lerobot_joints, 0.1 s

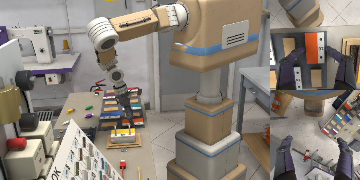R joints 149 -16 -129 51 63 106 -157, 283 30 527, 0 0 -100, 0 100 0, 126, tips 0 -74 146, 0 74 147. L joints 69 93 -116 125 -51 -10 78, 104 420 24, -14 -21 -97, -82 58 0, 60, tips 0 39 146, 0 -38 146. Torso joints 612. Base. Camera -804 1058 623, 75 -55 -38, -61 -79 -6
{"right_j1.pos": 149.4, "right_j2.pos": -16.1, "right_j3.pos": -129.1, "right_j4.pos": 50.8, "right_j5.pos": 62.7, "right_j6.pos": 106.1, "right_j7.pos": -156.9, "right_grip.pos": 100, "right_thumb_x.pos": 0.0, "right_thumb_y.pos": -74.4, "right_thumb_z.pos": 146.1, "right_index_x.pos": 0.0, "right_index_y.pos": 73.6, "right_index_z.pos": 146.7, "left_j1.pos": 69.0, "left_j2.pos": 93.2, "left_j3.pos": -116.0, "left_j4.pos": 125.0, "left_j5.pos": -51.1, "left_j6.pos": -9.6, "left_j7.pos": 77.9, "left_grip.pos": 48, "left_thumb_x.pos": 0.0, "left_thumb_y.pos": 38.7, "left_thumb_z.pos": 145.7, "left_index_x.pos": 0.0, "left_index_y.pos": -38.3, "left_index_z.pos": 146.3, "t1.pos": 612.2, "forward.pos": 0.0, "left.pos": 0.0, "turn_left.pos": 0.0}

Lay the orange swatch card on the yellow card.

{"right_j1.pos": 149.4, "right_j2.pos": -16.1, "right_j3.pos": -129.1, "right_j4.pos": 50.8, "right_j5.pos": 62.7, "right_j6.pos": 106.1, "right_j7.pos": -156.9, "right_grip.pos": 100, "right_thumb_x.pos": 0.0, "right_thumb_y.pos": -74.4, "right_thumb_z.pos": 146.1, "right_index_x.pos": 0.0, "right_index_y.pos": 73.6, "right_index_z.pos": 146.8, "left_j1.pos": 68.5, "left_j2.pos": 92.9, "left_j3.pos": -116.5, "left_j4.pos": 124.5, "left_j5.pos": -49.9, "left_j6.pos": -9.9, "left_j7.pos": 77.4, "left_grip.pos": 48, "left_thumb_x.pos": 0.0, "left_thumb_y.pos": 38.2, "left_thumb_z.pos": 145.7, "left_index_x.pos": 0.0, "left_index_y.pos": -37.8, "left_index_z.pos": 146.3, "t1.pos": 612.2, "forward.pos": 0.0, "left.pos": 0.0, "turn_left.pos": 0.0}
